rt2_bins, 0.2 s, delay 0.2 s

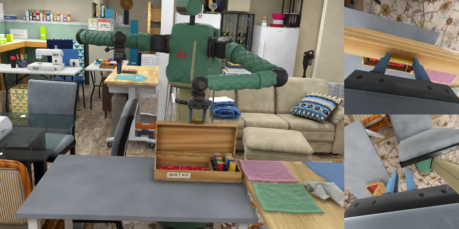R 556 -338 473, 0 0 -100, -98 -21 0, 20. L 739 221 276, -4 -1 -100, -32 95 0, 60. Base. Camera 2553 593 836, -92 -26 -28, -29 96 5

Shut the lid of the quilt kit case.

0 128 128 128 128 128 128 209 141 132 128 126 134 128 130 128 128 128
